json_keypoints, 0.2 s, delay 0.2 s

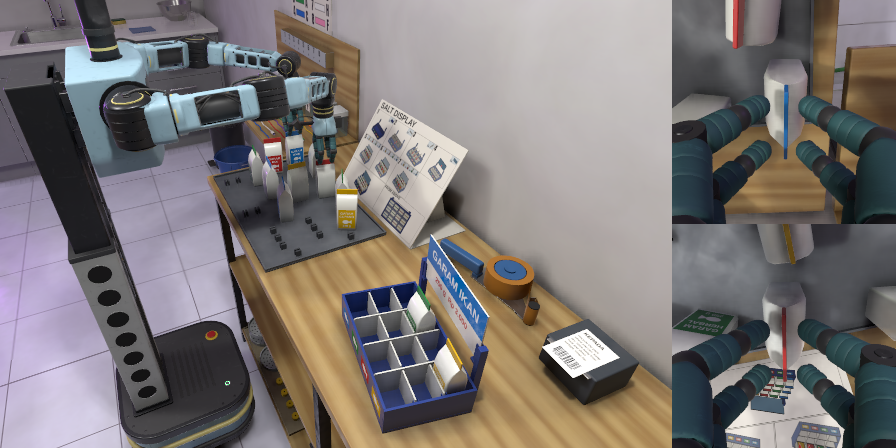R 573 -37 143, 0 0 -100, 22 98 0, 18, tips 18 -17 131, 19 17 131, -19 17 131, -19 -17 132. L 566 208 142, 0 0 -100, 6 100 0, 18, tips 19 17 131, 19 -17 131, -19 -17 131, -19 17 131. Base. Camera 63 -1179 768, 35 74 -57, 90 -44 -1
{"right": {"points": [573.5, -36.1, 263.4, 569.4, -55.0, 143.5, 577.6, -18.1, 143.3], "thumb": [18.3, -17.0, 131.2], "index": [18.6, 17.0, 131.5], "middle": [-18.6, 17.4, 131.3], "ring": [-18.6, -17.3, 131.5]}, "left": {"points": [566.3, 207.9, 262.4, 567.2, 226.8, 142.4, 564.8, 188.8, 142.5], "thumb": [18.6, 17.1, 131.0], "index": [18.6, -17.1, 131.2], "middle": [-18.6, -17.0, 131.2], "ring": [-18.6, 17.0, 131.2]}, "base": [0.0, 0.0, 0.000]}

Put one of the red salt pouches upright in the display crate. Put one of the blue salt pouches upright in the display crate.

{"right": {"points": [574.1, -36.7, 247.1, 570.1, -54.5, 127.0, 578.2, -17.7, 127.2], "thumb": [18.3, -16.6, 131.1], "index": [18.6, 17.4, 131.6], "middle": [-18.6, 17.4, 131.7], "ring": [-18.6, -17.4, 131.5]}, "left": {"points": [566.1, 209.0, 246.6, 567.0, 227.9, 126.5, 564.6, 189.8, 126.6], "thumb": [18.6, 17.2, 130.9], "index": [18.6, -17.2, 131.2], "middle": [-18.6, -17.2, 131.2], "ring": [-18.6, 17.1, 131.2]}, "base": [0.0, 0.1, 0.000]}
